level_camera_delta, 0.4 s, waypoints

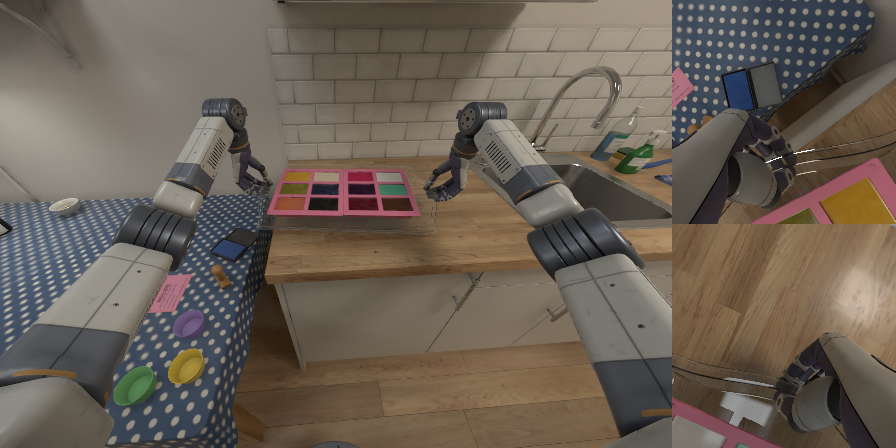R 277 369 581, -66 73 18, 74 67 -2, 0, tips 14 44 121, 16 59 124, 3 57 123, -13 58 122, -29 65 109. L -210 370 607, 67 74 10, 74 -67 -4, 0, tips 16 -44 121, 23 -58 125, 5 -57 124, -13 -58 122, -27 -65 110. Base. Head 3 41. Camera 608, 0 66 75, 100 0 0

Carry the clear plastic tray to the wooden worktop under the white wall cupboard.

R500496497499501499500t504525487i504477490m501490495r501492497l501495499 L499496497500499501500t506471484i497522490m500511494r501506497l501504499 B511405522 E499500
